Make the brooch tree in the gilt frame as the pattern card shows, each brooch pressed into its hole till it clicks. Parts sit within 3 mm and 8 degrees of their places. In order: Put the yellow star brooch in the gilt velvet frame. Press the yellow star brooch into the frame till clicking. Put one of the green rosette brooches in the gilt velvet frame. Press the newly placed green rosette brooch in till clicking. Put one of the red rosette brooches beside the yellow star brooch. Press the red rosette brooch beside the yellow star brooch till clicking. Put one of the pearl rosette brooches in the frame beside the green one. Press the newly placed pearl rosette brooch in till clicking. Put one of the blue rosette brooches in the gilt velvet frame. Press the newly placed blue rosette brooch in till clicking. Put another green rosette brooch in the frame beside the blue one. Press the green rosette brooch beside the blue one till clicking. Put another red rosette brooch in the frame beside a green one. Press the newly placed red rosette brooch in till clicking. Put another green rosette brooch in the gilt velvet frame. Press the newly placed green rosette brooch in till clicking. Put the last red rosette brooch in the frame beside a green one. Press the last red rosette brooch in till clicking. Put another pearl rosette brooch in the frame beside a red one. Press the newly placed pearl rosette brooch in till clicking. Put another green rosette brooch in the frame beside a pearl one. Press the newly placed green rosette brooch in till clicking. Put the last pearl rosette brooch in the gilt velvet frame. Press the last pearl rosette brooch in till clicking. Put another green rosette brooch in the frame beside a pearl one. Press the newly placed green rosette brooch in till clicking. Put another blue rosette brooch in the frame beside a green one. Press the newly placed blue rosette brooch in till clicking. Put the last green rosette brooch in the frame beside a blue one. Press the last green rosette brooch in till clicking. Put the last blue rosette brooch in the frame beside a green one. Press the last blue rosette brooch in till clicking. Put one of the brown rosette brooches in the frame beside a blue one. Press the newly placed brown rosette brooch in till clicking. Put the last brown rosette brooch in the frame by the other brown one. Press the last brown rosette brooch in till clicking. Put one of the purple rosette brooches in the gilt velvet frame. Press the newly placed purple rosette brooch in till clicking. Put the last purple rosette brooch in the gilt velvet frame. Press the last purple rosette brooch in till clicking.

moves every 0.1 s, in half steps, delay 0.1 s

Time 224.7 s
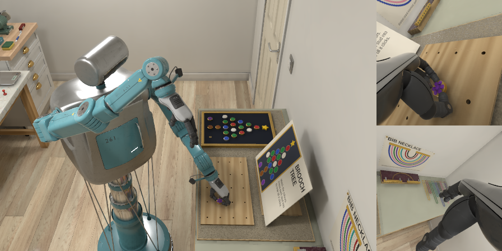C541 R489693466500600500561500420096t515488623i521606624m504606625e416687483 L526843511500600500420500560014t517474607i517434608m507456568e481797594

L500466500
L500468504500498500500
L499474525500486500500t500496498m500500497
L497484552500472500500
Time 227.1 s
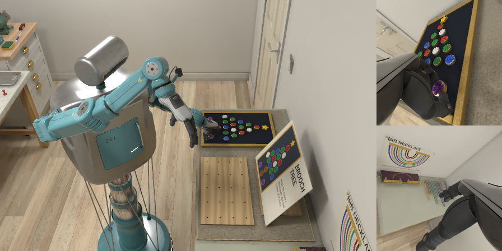C541 R489692466500600500561500420096t515488623i521606624m504606625e416687483 L522834615500600500428500430014t517474607i517434608m507456563e442781638

L497506526502480501500
hold
hold
hold
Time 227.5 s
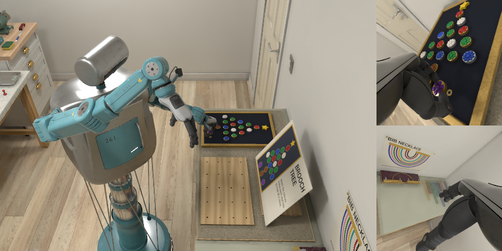C541 R489693466500600500561500420096t515488623i521606624m504606625e416687482 L521835622500600500440500420014t517474607i517434608m507456563e441781637

L503512499
L503524497
L501526498
L501520498
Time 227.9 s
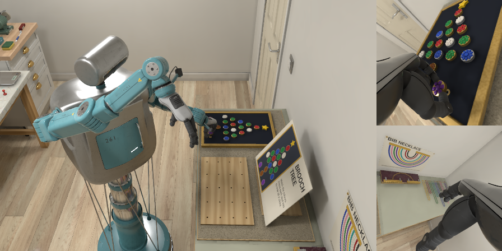C541 R489692466500600500561500420096t515488623i521606624m504606625e416687483 L521838621500600500440500420014t517474607i517434608m507456563e442782636

L500516500
L500514500
L500508500
hold
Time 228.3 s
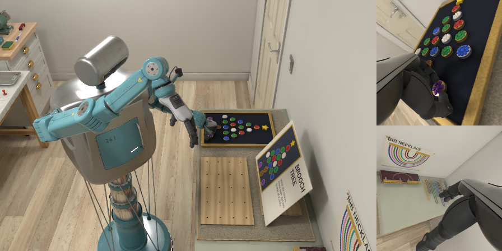C541 R489692466500600500561500420096t515488623i521606624m504606625e416687483 L521842621500600500440500420014t517474607i517434608m507456563e442783635

hold
Lt500497499i501505498m500499500
Lt500499499i500502499m500499500
Lt500501500i500499500m500501500
Lt500502500m500501500
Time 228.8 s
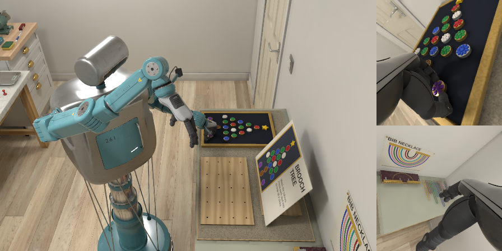C541 R489692466500600500561500420096t515488623i521606624m504606625e416687483 L521842621500600500440500420015t517474607i517434608m507455563e442783635

Lt500503500i500498500
Lt500503500i500498500
Lt499505500i499494500m500500502
Lt499503500m500500506
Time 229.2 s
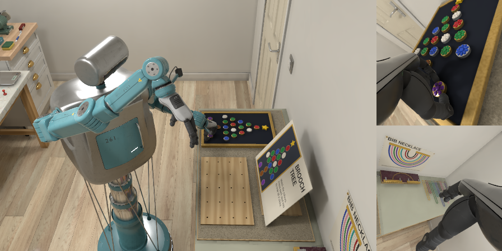C541 R489692466500600500561500420096t515488623i521606624m504606625e416687483 L522842621500600500439500420019t517477607i517431608m507456563e442783635

Li499496499
Li500499499m500500506
Lm499500506
L500494500
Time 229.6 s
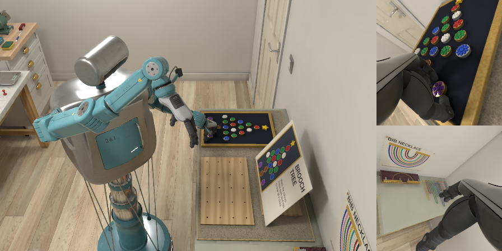C541 R489692466500600500561500420096t515488623i521606624m504606625e416687483 L521842621500600500440500420024t516480607i516427608m507456570e442783635

L499486497
L489482489e501488515
L477482481m500500501e502480522
L478490479e499488515
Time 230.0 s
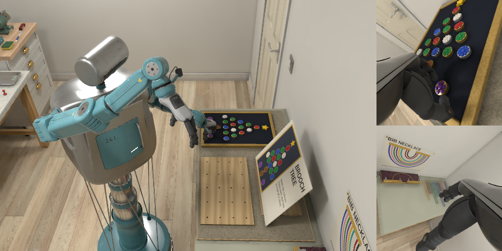C541 R489693466500600500561500420096t515488623i521606624m504606625e416687483 L520839620500600500439500420024t516480607i516427608m506456574e442782636

L484502485
L492516493
L499524497
L500524500
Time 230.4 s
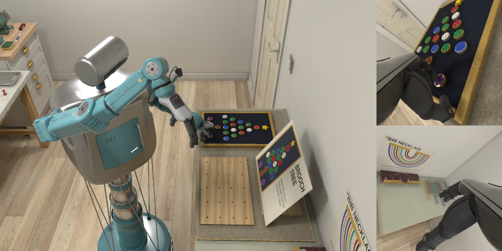C541 R489692466500600500561500420096t515488623i521606624m504606625e416687483 L517840617500600500440501420023t516480607i517428606m506456574e441781638

L498526499
L497524497i499497504
Li499497506
L497520497i498496507
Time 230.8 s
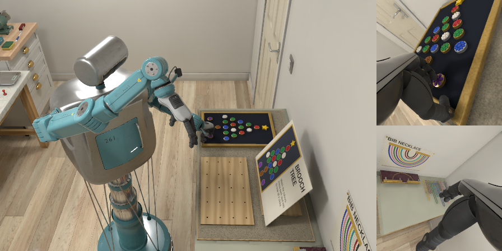C541 R489692466500600500561500420096t515488623i521606624m504606625e416687483 L517841618502600501440502420023t516480607i517429603m506456574e441782637

hold
L497518497i498495507
L497502497i498495507
L497482497496504505500i498494507
L503460493497512503500i499495505e507480522
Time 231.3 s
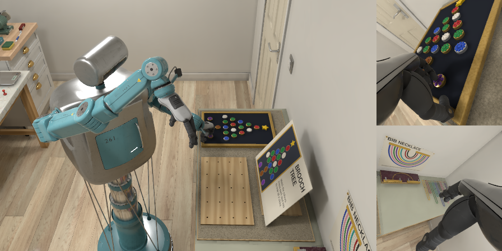C541 R489693465500600500561500420096t515488623i521606624m504606625e416687483 L517840617502600501440502420023t516480607i517428607m506456574e441781637

L513440483499522502500i500498501e519474530
L523428466499532502500i501503497e534476530
L533426451500536500500i501504496e553484524
L545438436500538500500e570494513
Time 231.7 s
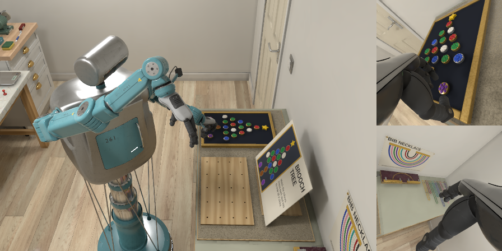C541 R489692466500600500561500420096t515488623i521606624m504606625e416687482 L520828613500600500428500430025t516480607i516424611m506456574e444777642

L550454429500538500500e578502502
L542474439500532500500e566502495
L529490456500522500500e547502494
L515496476500512500500
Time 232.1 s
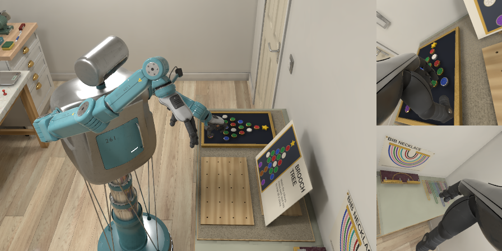C541 R489692466500600500561500420096t515488623i521606624m504606625e416687483 L530818598500600501411501454024t516480607i517427608m506456574e462777643

hold
hold
hold
hold
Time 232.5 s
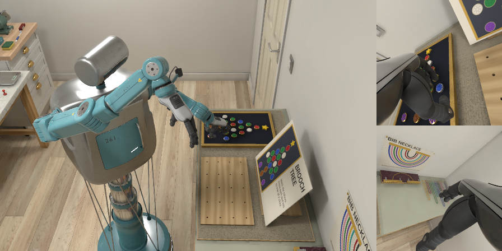C541 R489692466500600500561500420096t515488623i521606624m504606625e416687483 L531818596501600501410501457024t516480607i517427608m506456574e463777643

hold
hold
hold
hold
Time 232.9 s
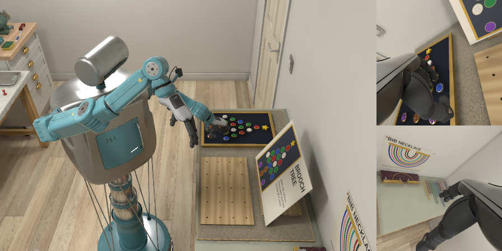C541 R489692466500600500561500420096t515488623i521606624m504606625e416687483 L531818596501600500410501457024t516480607i517427608m506456574e463777643

hold
hold
hold
hold
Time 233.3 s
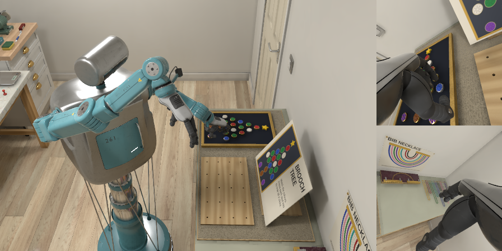C541 R489692466500600500561500420096t515488623i521606624m504606625e416687483 L531818596501600500410501457024t516480607i517427608m506456574e463777643

done
